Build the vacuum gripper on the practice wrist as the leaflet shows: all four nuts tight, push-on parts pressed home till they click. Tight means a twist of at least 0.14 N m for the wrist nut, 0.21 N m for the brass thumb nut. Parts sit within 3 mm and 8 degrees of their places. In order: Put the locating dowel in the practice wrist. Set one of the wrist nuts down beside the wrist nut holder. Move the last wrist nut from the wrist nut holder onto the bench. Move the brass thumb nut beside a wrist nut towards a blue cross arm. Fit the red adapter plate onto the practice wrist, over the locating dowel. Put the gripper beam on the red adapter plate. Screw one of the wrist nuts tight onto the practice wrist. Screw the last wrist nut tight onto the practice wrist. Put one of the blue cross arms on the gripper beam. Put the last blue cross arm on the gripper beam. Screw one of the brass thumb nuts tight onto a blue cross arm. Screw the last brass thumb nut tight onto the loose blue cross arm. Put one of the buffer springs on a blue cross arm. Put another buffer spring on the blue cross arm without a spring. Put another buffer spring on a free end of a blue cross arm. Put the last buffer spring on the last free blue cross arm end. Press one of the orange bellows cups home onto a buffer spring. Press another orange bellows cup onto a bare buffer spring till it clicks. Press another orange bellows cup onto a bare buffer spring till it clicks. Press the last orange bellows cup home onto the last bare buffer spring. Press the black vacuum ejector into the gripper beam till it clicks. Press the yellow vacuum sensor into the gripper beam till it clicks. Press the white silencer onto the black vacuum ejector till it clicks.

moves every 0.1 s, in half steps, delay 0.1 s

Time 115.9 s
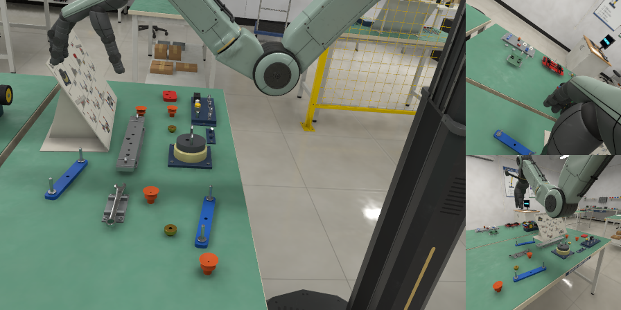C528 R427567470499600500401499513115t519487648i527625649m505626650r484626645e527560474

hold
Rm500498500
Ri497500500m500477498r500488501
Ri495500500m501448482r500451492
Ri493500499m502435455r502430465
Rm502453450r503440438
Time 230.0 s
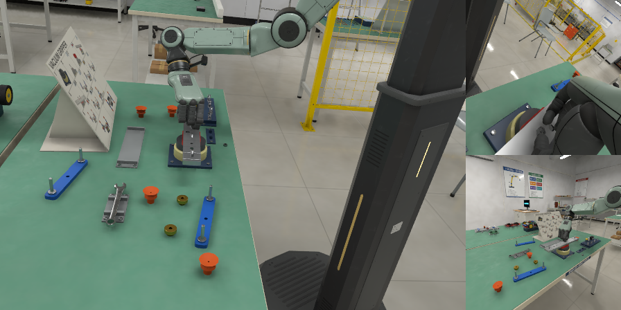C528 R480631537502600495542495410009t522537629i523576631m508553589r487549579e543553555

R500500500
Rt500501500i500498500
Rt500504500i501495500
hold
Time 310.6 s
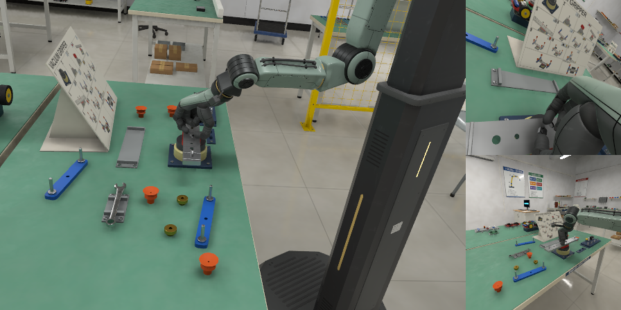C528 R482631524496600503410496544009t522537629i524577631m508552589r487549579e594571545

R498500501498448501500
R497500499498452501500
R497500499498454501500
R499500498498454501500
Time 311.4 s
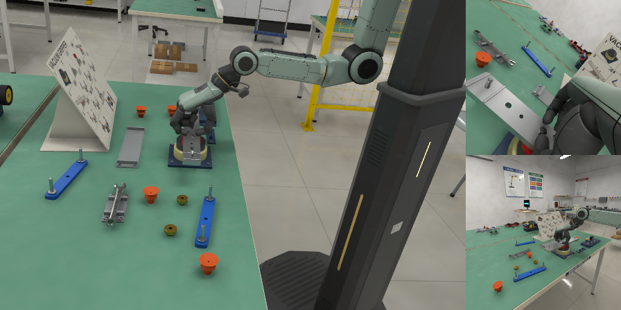C528 R481631524495600500403495475009t522537629i524577631m508552589r487549579e597571547

R499500498497450499500
R497498499499448498500
R498500501500442500500
R500500500500438500500
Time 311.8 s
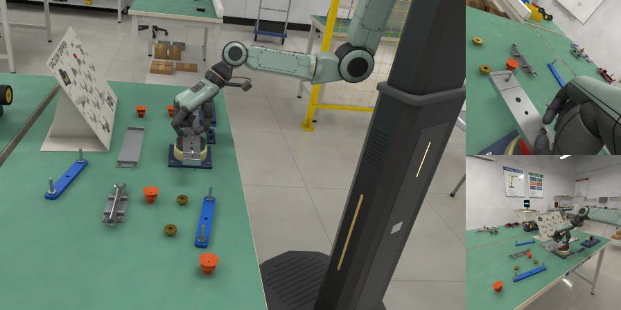C528 R481631524496600497419495441009t522537629i524577631m508552589r487549579e590570548

R499500498499436498500
R497498499499436498500
R499498498499436498500
R500500500499436498500
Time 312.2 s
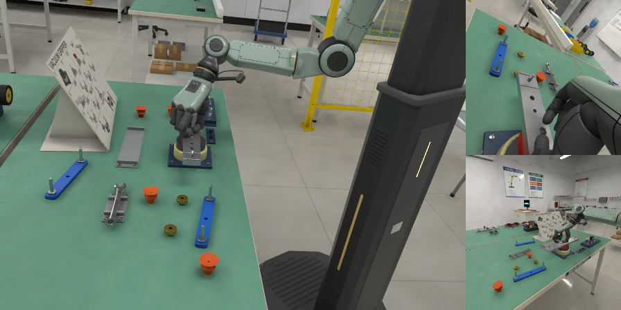C528 R481631523497600496456495410009t522537629i524577631m508552589r487549579e576568549

R500500500502436499500
R501500497502436499500
R501500497501436497500
R502498499501438497500
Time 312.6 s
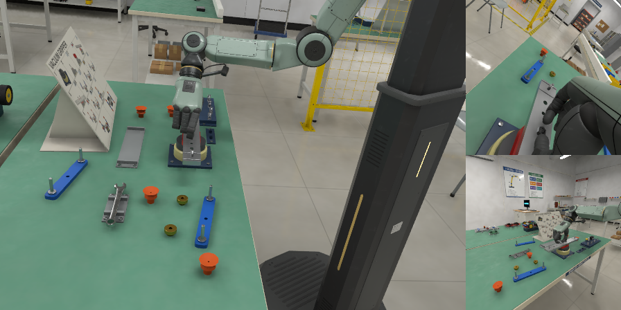C528 R481631523499600495504495400009t522537629i524577631m508552589r487549579e560563550

R502498499501438497500
R502500499502444499500
R502498499502468499500
hold
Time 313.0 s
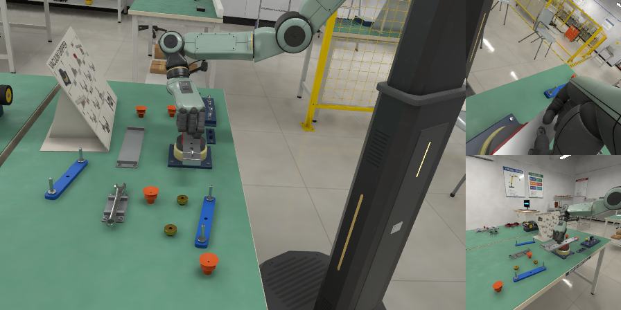C528 R481631523501600495548495412009t522537629i524577631m508552589r487549579e544554549

hold
hold
hold
Rt500501500i500497500
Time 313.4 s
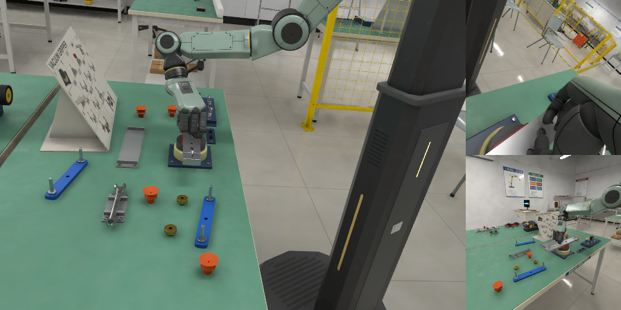C528 R482631522502600496552495414009t522537629i524577631m508552589r487549579e543553548

Rt500504500i500495500
Ri500495500
Ri501494500
Ri501494500
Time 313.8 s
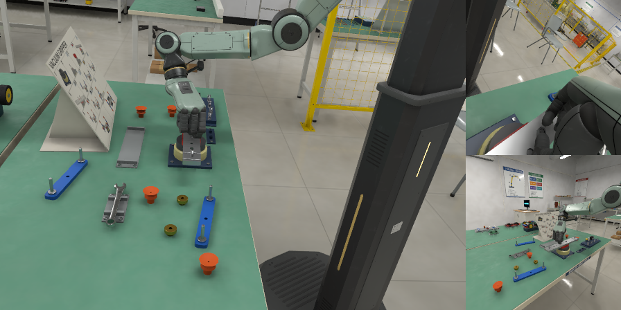C528 R481631522502600496551495414004t522540629i524573631m508552589r487549579e543553548

Rt500502500i501494500
Rt500503500i500494500
Rt500504499i500499499
Rt500501499i500497498
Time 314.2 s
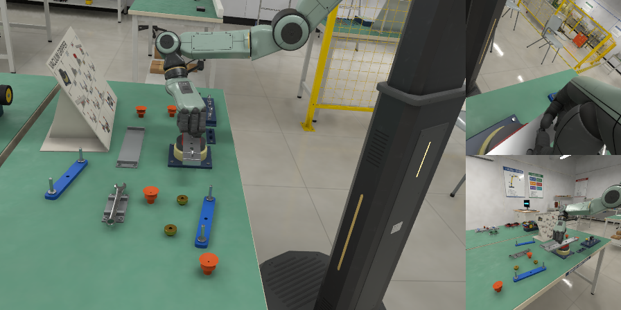C528 R482631522502600496551495414000t522541630i524567632m508552589r487549579e543553548

Rt501505497i501494496m500500498r500500498
Rt501509495i502489494m500500496r500500496
Rt502511494i503488493
R498500501500508500500i503487493m500500496r500500497
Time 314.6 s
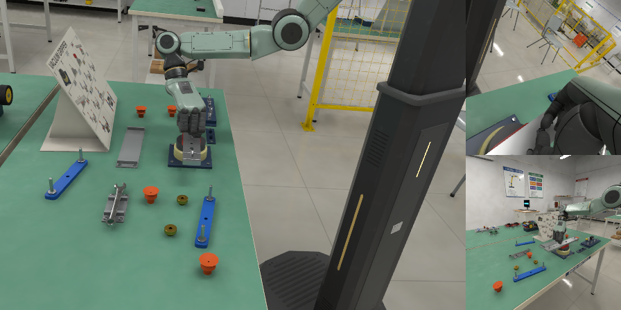C528 R482631522502600496551495414000t522542629i524568632m508552586r487549576e543553548

R499502503500532500500m500500496r500500497
R500502504500554500500m500500496r500500497
R502502503500562500500m500500496r500501497
R502502503500564500500m500500496r500501497
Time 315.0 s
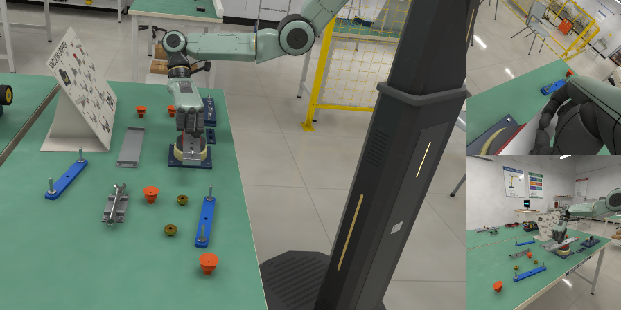C528 R481631522501600495525495403000t523542629i527568632m508552582r487549573e554560550

R502502503500564500500
R502502503500564500500m500501497r500501497
R504504502500566500500
R504504502500566500500
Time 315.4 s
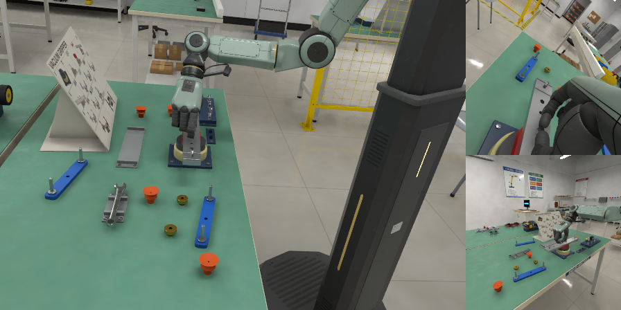C528 R481631523499600496477496403000t523542629i527567632m508553577r487550569e570566550

R504504502500564500500m500501499r500501498
R505504501500564500500
R504504500500564500500
R504504500500562500500
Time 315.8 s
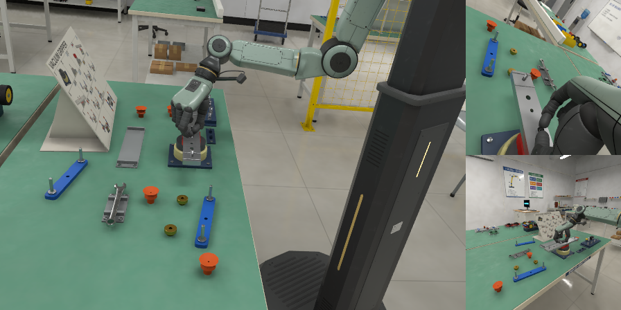C528 R481631524497600496438495422000t523542629i527567632m508554576r487551567e582569549

R504504500500558500500
R504504500501554502500
R504504500501550502500
R503506498500548500500
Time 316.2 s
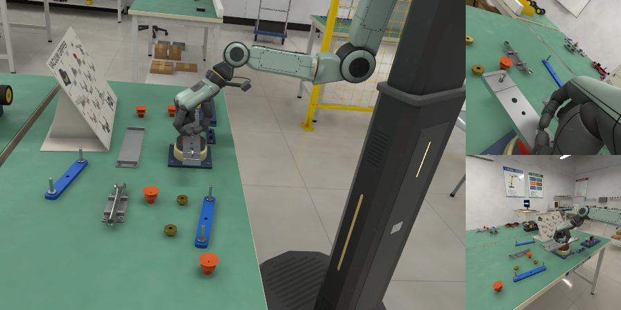C528 R481631524496600498410495456000t523541629i527567632m508554576r487551567e594571547

R503506498502546499500
R503506498502546499500
R503506498500546500500
R503506498500546500500
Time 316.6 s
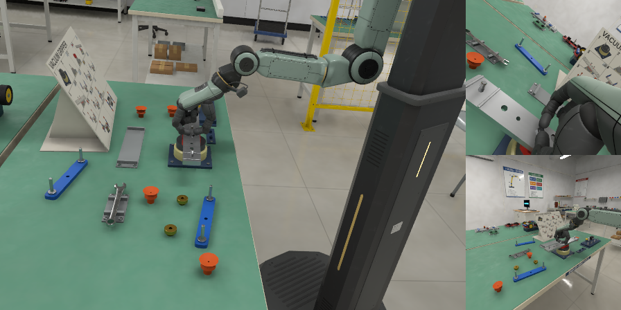C528 R481631525495600500400495495000t523541629i527567631m508554576r487551567e598571547

R503506498502548499500
R502506496502550499500
R502506496502552499500
R502506496502556499500
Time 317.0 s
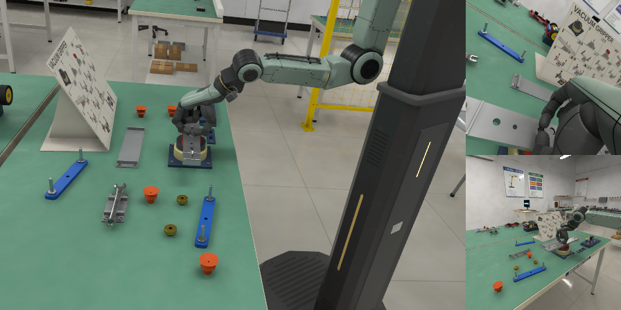C528 R482631525495600501405495532000t523541629i527567631m508554576r487551567e595571546

R502506496501560497500
R502506496501564497500
R502506496502564499500
R501506495502564499500
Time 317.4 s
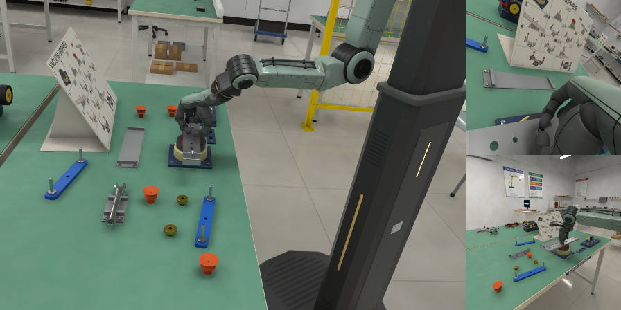C528 R482631525496600503425495567000t523541629i527567631m508554576r487551567e588570542

R501506495501564497500
R500504496501564497500t502512495
R500504496501564497500
R500504496501564497500
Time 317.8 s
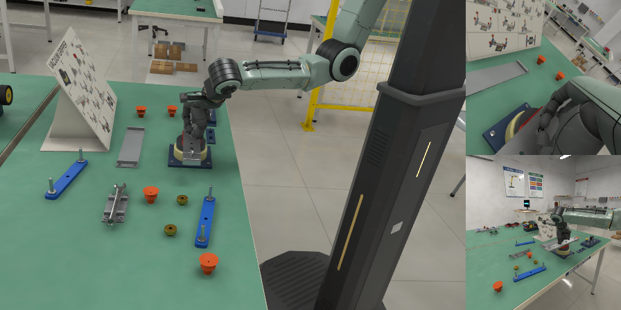C528 R483631524498600504471495596000t523541629i527567631m508554576r487551567e571565532

R498504497501564497500
R498504497502564499500
R498504497500566500500
R496504498499564498500
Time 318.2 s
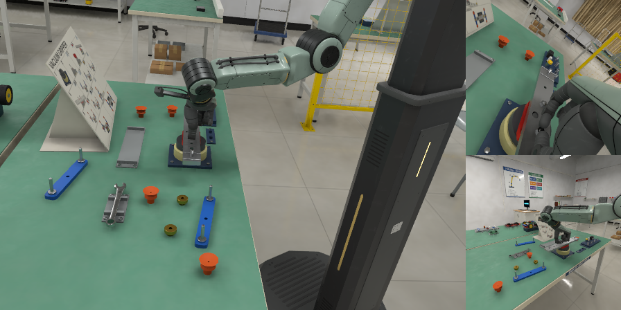C528 R483631524500600505514495599000t523541629i527567631m508554576r487551567e559560527

R496502498501552497500
R497502499501526497500
R497502499499508498500
hold
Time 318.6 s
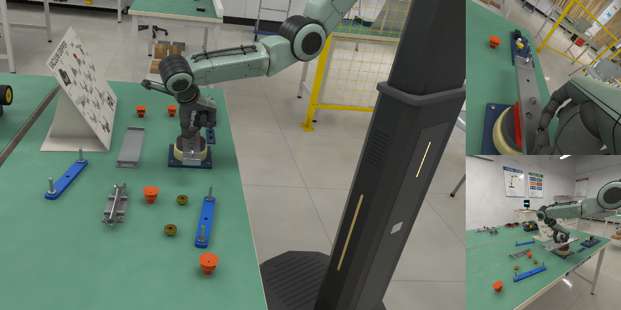C528 R483631523502600505548495588000t523541629i527567632m508554576r487551567e547553524

hold
Rt501507497i499493496
R497504499500498500500t500501500i500499500
Rt500499500i500501500
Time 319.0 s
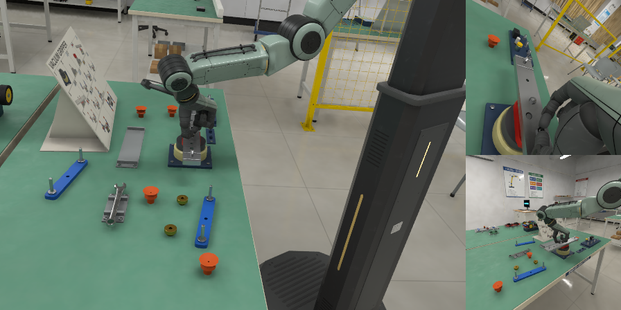C528 R483631523502600504548495587000t523541629i527567632m508554576r487551567e547553524

R498504501500494500500
R498504501499472498500t500498500i500501500
R501502502500450500500t500498500i500502500
R501500502498440501500t501495500i501505500
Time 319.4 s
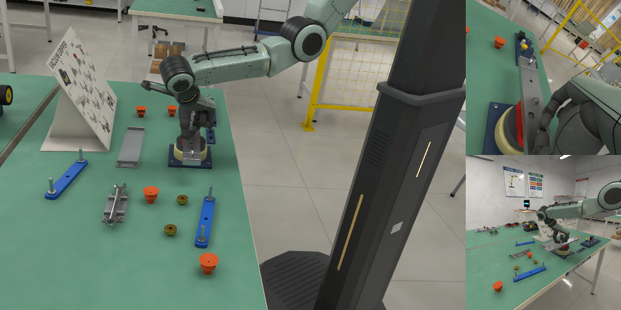C528 R483631523502600504534495594003t523540629i527569632m508554576r487551567e553557526

R501500502500436500500t500494500i499510499m500499506r500498505
R501500502501436502500t500496500i498507499m500500507r500498506
R501502502499436503500t499499500m500500507r500499506
R499502503499436503500t500502500i498499500m500500507r500499507
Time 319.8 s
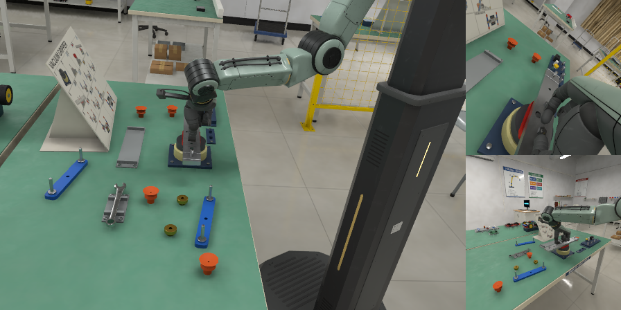C528 R483631524500600505493495600011t523535629i526577631m508553581r487550571e565563529

R499500503499436503500r500499506
R501500502499436503500t500501500i499499500m500499505r500499505
R501500502499436503500
R498500501499436503500
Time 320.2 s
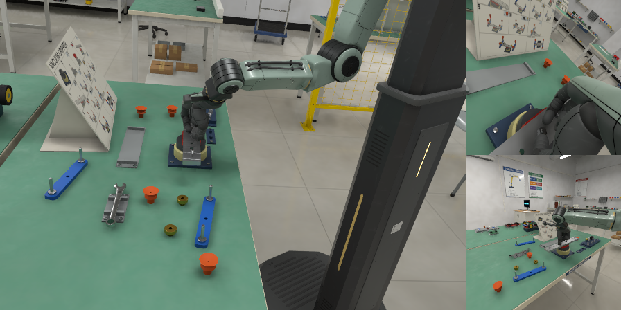C528 R483631524498600504446496584009t523537629i524576631m508553588r487548578e580568537

R497500502498438501500
R498502501498438501500
R498500501499438503500
R498500501499444503500
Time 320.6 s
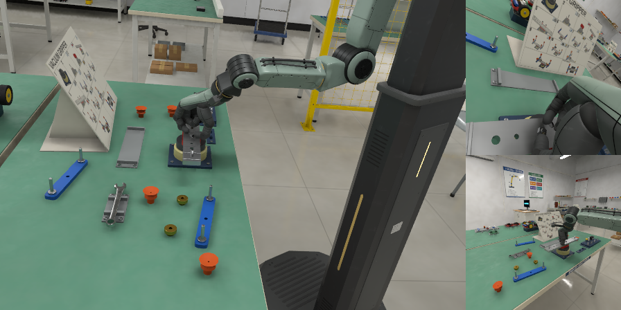C528 R482631524497600503413496549009t523536629i524576631m508553589r487548579e592571544

R497500499498450501500
R497500499498452501500
R498500501498452501500
R500500500498454501500
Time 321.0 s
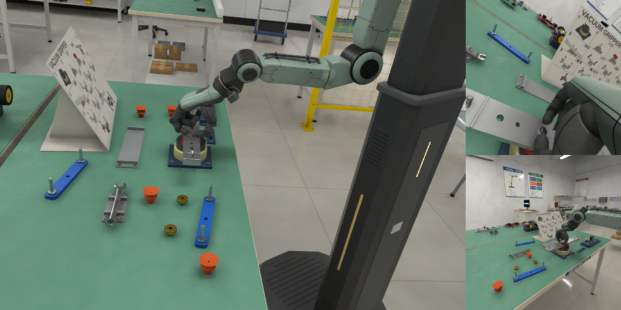C528 R482631524496600501401496511009t523536629i524576631m508553589r487548579e597571547

R499498498498456501500
R497498499498454501500
R497498499498454501500
R500500500498454501500
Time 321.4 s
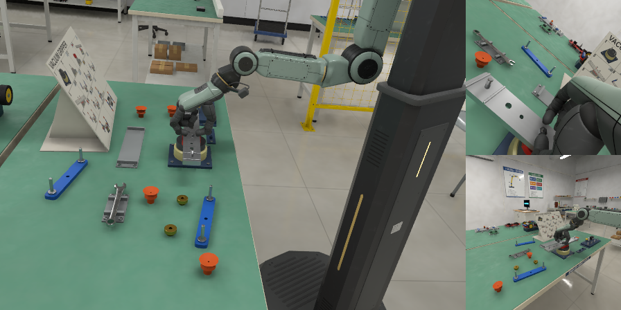C528 R481631524495600499404495471009t523536629i524576631m508553589r487548579e596571547

R500500500498450501500
R497500499499448498500
R497500499499444498500
R497498499500440500500
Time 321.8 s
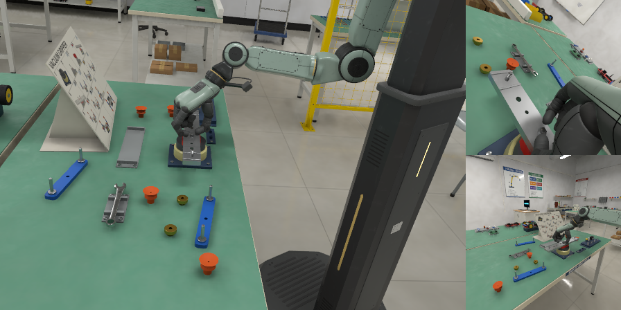C528 R481631524496600497419495441009t523536629i524576631m508553589r487548579e591570548

R499500498500438500500
R499500498499438498500
R500498500499436498500
R500498500501436497500
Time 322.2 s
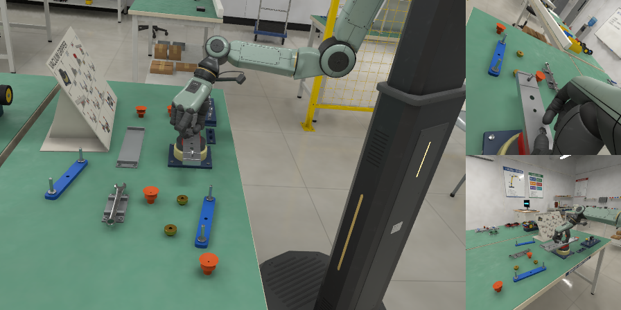C528 R481631523497600496455495411009t523536629i524576631m508553589r487548579e577568549

R499500498501436497500
R501500497501436497500
R502500499502436499500
R502500499502436499500
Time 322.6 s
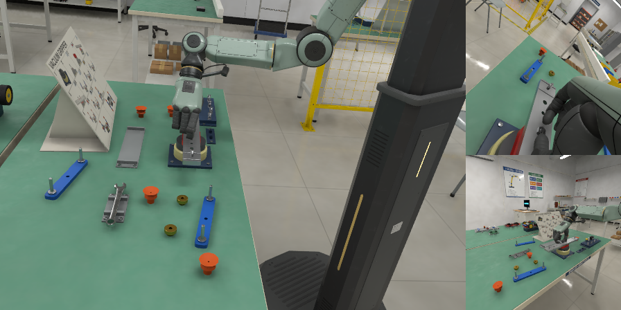C528 R481631523499600495502495400009t523536629i524576631m508553589r487548579e560563550

R501498497501436497500
R501498497501442497500
R502498499502466499500
hold
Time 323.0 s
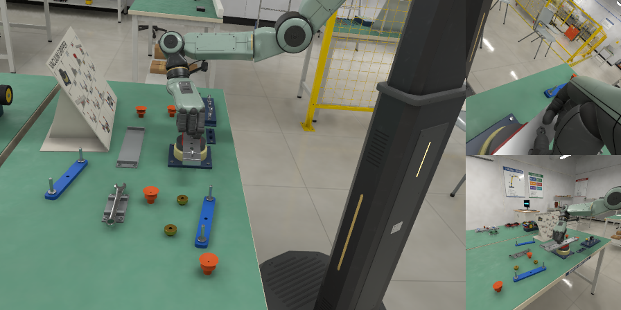C528 R481631522502600495548495412009t523536629i524576631m508553589r487548579e544554549

hold
R501500502
hold
Rt500501500i500498500
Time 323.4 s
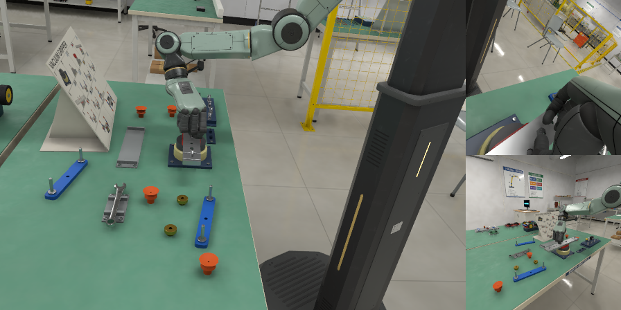C528 R482631522502600496552495415009t523536629i524576631m508553589r487548579e543553548

Rt499504500i500495500
Ri500495500
Rt500503500i501495500
Ri501495500
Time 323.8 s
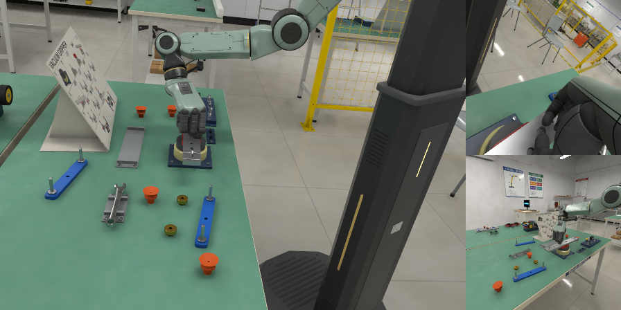C528 R481631522502600496552495415004t522539629i524572631m508553589r487548579e542553548

Rt500502500i500495500
Rt500503500i500495500
Rt500504500i500499500
Rt500500499i500498499
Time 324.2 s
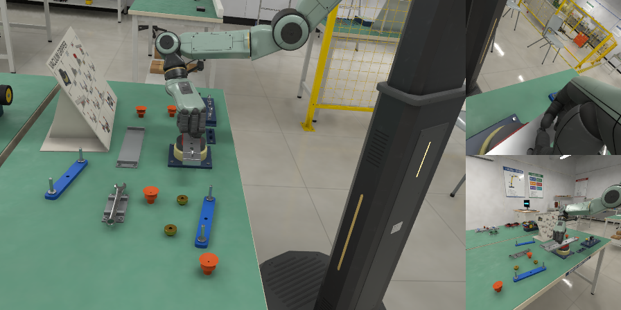C528 R482631522502600496552496415000t522542629i524568632m508553589r487548579e543553548

Rt501504497i501494496m500500498r500500499
R500500500499506498500t501503498i501495497m500500497r500500497
R498500501500530500500t501504498i501494497m500500496
R499500503500554500500i501494497m500500496r500500497
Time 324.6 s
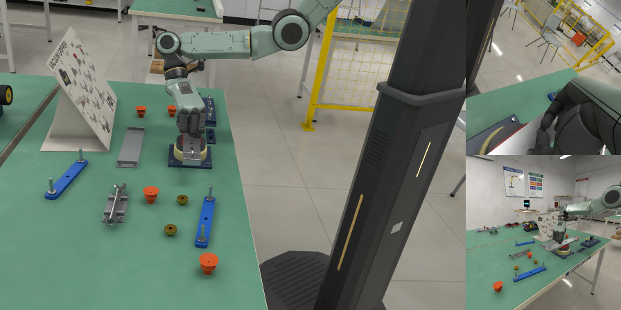C528 R481631522502600496543495410000t523542628i524568631m508553587r487548577e545555549

R500502504500562500500t500505498i501493497m500500496r500501497
R500502504500564500500t500506497m500500497r500501497
R502502503500564500500t501507497i502492496m500500497r500501497
R502502503500564500500
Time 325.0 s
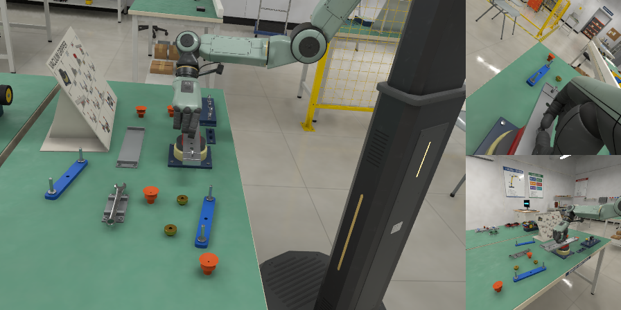C528 R481631523500600496502496400000t522542629i524568631m508553583r487549574e557561550

R502502503500564500500t501508496i502491495m500500498r500501498
R504504502500564500500
R504504502500564500500t500509496i501490495m500500498r500501498
R503504501501564502500
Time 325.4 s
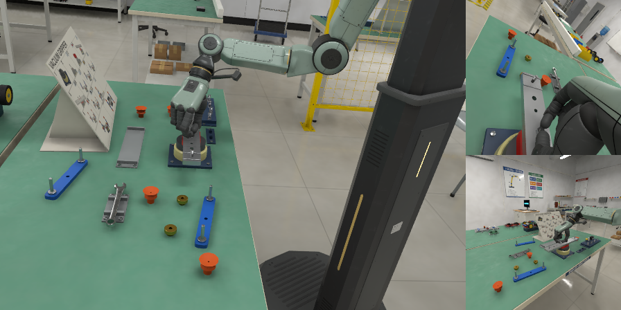C528 R481631523498600496449495414000t522542629i525568631m508553580r487550571e578568549

R503504501501564502500t501510495i502489494m500501497r500501498
R503504501500562500500
R503504501500558500500t501511494i502488493m500501498r500501498
R504504500500554500500
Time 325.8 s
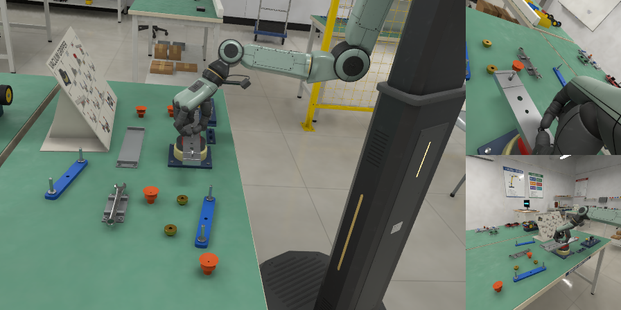C528 R481631524497600497418495443000t522542629i525568631m508554577r487551569e589570548

R504504500501550502500
R503504498503546501500
R503506498502546499500
R503506498499546498500
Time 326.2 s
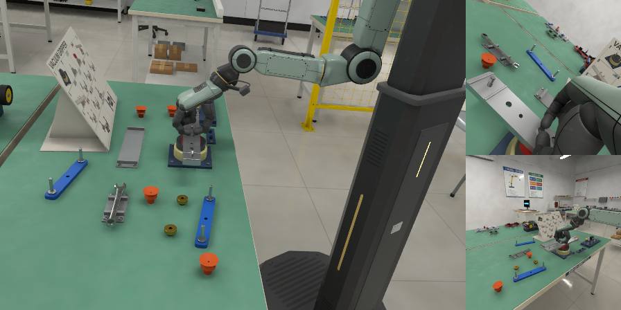C528 R481631524495600499402495481000t522542629i524568631m508554577r487552568e597571547

R503506498502546499500
R503506498502546499500
R503506498502548499500
R503506498502548499500
